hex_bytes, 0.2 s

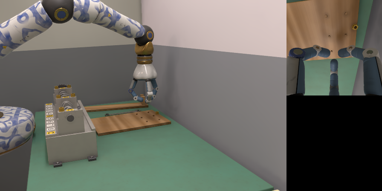R -1 273 1100, -1 100 0, 97 1 -26, 20, tips 0 -18 132, 15 9 133, -16 9 133. Base. Camera 353, -1 22 98, 100 4 0

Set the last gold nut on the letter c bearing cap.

9D48BB91380F7F75C0DB7800800800800800800800800800800800800
